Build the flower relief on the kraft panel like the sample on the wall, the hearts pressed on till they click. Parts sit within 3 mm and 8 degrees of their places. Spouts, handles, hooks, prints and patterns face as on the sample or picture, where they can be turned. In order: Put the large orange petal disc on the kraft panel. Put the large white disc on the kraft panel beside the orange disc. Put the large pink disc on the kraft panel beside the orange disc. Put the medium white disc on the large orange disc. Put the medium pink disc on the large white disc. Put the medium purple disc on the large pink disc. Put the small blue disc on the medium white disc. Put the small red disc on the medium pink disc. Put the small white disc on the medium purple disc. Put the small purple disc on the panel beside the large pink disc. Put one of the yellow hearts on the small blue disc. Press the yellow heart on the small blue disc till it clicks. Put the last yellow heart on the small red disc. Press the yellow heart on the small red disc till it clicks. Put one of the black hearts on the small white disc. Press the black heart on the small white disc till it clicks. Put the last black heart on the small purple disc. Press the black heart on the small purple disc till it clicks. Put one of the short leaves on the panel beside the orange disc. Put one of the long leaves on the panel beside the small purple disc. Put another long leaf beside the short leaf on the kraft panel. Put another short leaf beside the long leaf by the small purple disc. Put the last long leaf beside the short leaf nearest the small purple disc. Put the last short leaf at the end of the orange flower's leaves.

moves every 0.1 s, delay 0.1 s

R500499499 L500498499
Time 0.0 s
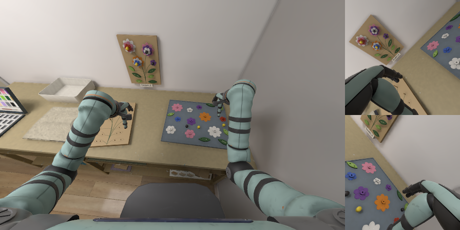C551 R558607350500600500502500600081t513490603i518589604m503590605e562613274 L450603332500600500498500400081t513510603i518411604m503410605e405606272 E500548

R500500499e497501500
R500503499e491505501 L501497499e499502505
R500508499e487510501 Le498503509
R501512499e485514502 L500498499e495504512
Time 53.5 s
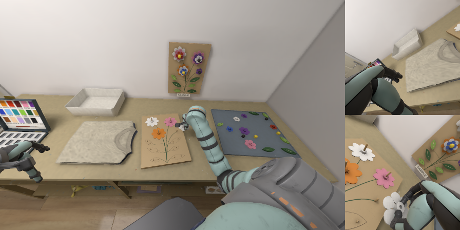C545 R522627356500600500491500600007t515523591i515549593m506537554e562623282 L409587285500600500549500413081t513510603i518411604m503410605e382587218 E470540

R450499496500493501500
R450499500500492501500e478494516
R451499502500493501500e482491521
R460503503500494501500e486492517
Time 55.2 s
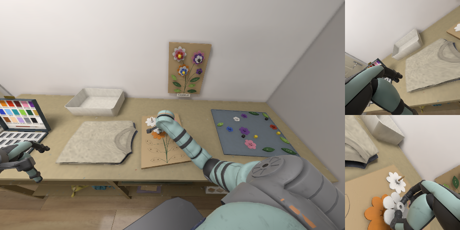C545 R488635357500600503473497596007t515523591i515549593m506537554e549620292 L409587285500600500549500413081t513510603i518411604m503410605e382587218 E470540

R500502499
R501500499
hold
hold
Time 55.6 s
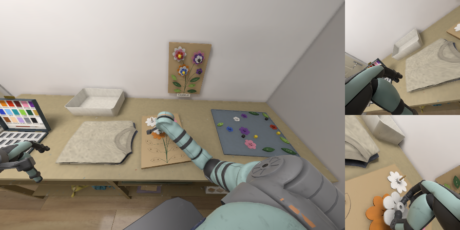C545 R488636357500600503473497596008t515522591i515548592m506537554e550620291 L409587285500600500549500413081t513510603i518411604m503410605e382587218 E470540

R501506499
R501513499
R501513500500501500500
R501511500
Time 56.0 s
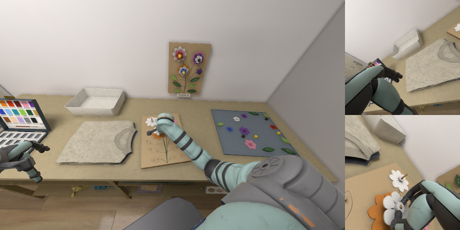C545 R488639357500600503473497596008t515522591i515548592m506537554e551620291 L409587285500600500549500413081t513510603i518411604m503410605e382587218 E470540

hold
R501500499i501496498
Rt500501500i500498500
Rt500499500i500501500
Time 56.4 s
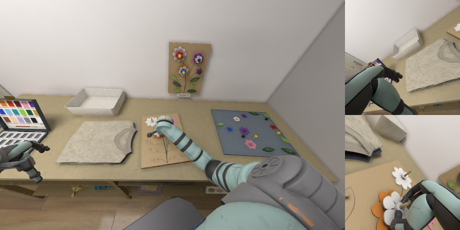C545 R488642357500600503474497596008t515522591i515548592m506537554e552620290 L409587285500600500549500413081t513510603i518411604m503410605e382587218 E470540

Rt500498500
Rt500497500i500502499
Ri500502500
Rt499496500i499506500m500500501
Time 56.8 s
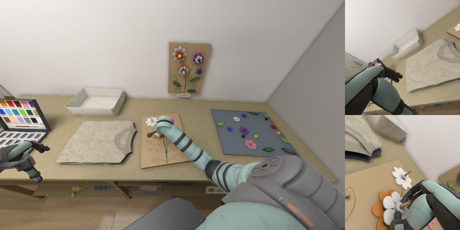C545 R488642357500600503474497596011t515520591i515550592m506537554e552620290 L409587285500600500549500413081t513510603i518411604m503410605e382587218 E470540

Rt499497500i499508500m500499504
Rt499499500m500500505
Rt500501500m499500505
R501497500t500503500m499500504
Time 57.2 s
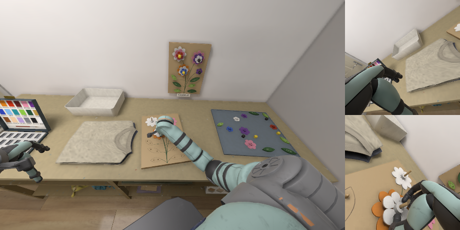C545 R488642357500600503474497596018t514517591i514558592m506536557e552620290 L409587285500600500549500413081t513510603i518411604m503410605e382587218 E470540

R501489500m500500503
R501478499t500500499i500502500m500500502
R505467499500501500500
R513461499500502500500t500499500e492497505
